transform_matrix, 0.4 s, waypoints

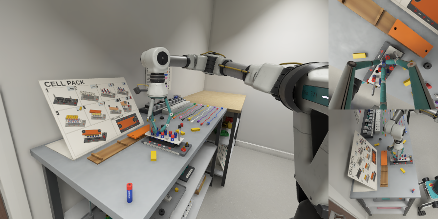R 512 -144 70, -3 -2 -100, -11 -99 2, 19, tips 0 -16 198, 13 8 199, -14 8 199. Base. Camera 278 393 325, 35 -90 -27, -93 -37 5
matrix: 0.994 -0.110 -0.027 0.512 -0.110 -0.994 -0.016 -0.144 -0.025 0.018 -1.000 0.070; gripper: 0.019; thumb: 0.000 -0.016 0.198; index: 0.013 0.008 0.199; middle: -0.014 0.008 0.199
base: 0.000 0.000 0.000

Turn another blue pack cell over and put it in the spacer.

matrix: 0.981 -0.001 -0.194 0.497 0.010 -0.998 0.056 -0.055 -0.194 -0.057 -0.979 0.087; gripper: 0.030; thumb: 0.000 -0.020 0.199; index: 0.019 0.011 0.199; middle: -0.018 0.011 0.200
